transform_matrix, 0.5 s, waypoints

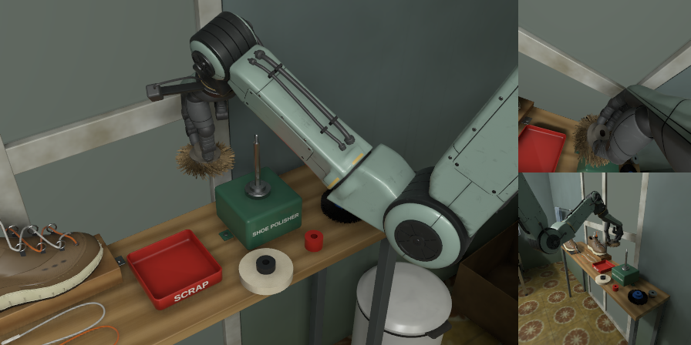R 626 129 252, 0 -1 -100, 94 -33 0, 28, tips 19 31 149, 31 77 150, 8 78 150, -14 51 67. Camera -111 525 827, 65 -45 -61, -58 -82 -2
matrix: 0.328 0.945 -0.004 0.626 0.945 -0.328 -0.007 0.129 -0.007 -0.001 -1.000 0.252; gripper: 0.028; thumb: 0.019 0.031 0.149; index: 0.031 0.077 0.150; middle: 0.008 0.078 0.150; ring: -0.014 0.051 0.067

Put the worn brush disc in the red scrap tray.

matrix: 0.084 0.996 0.001 0.617 0.996 -0.084 0.000 0.219 0.000 0.001 -1.000 0.114; gripper: 0.013; thumb: 0.021 0.051 0.143; index: 0.030 0.067 0.147; middle: 0.008 0.067 0.146
